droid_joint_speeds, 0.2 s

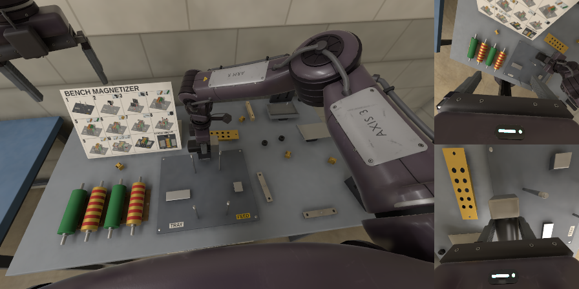R joints 100 1 -123 70 -62 20 -109, 540 -4 946, 0 0 -100, -100 0 0, 49. L joints 158 30 -141 96 -83 53 153, 468 249 1292, 0 0 -100, 35 -94 0, 110. Torso joints 810. Base. Camera 131 -7 1511, 58 -7 -81, -12 -99 0

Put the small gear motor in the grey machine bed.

[0.00, 0.00, 0.00, 0.00, 0.00, 0.00, 0.00, 0.64, 0.00, 0.00, 0.00, 0.00, 0.00, 0.00, 0.00, 0.00, 0.000, 0.000, 0.000, 0.00]
